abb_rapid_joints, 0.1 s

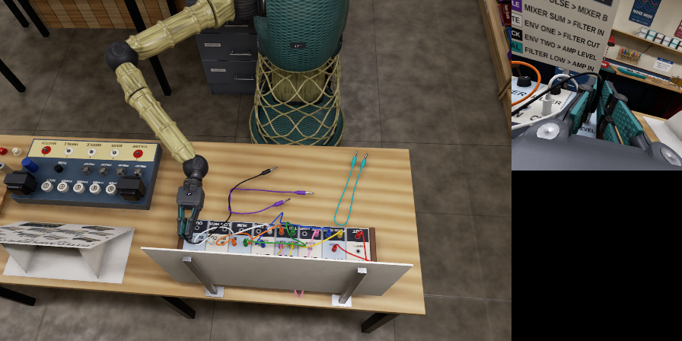R joints 96 54 68 99 -16 47 115, 986 -325 951, 100 1 0, 1 -100 -1, 12. Torso joints 529. Base. Camera 1381 21 2160, -46 -10 -88, -9 99 -7
MoveAbsJ [96.2,53.8,67.6,99.2,-16.5,46.7,115.1], vmax, fine, tool0;
g_MoveTo 12.1;
Set_torso [529.0];
Set_base [0.0,0.0,0.0];

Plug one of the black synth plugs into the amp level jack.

MoveAbsJ [95.7,53.7,67.6,99.1,-17.0,46.8,115.5], vmax, fine, tool0;
g_MoveTo 0.4;
Set_base [0.1,0.0,0.0];
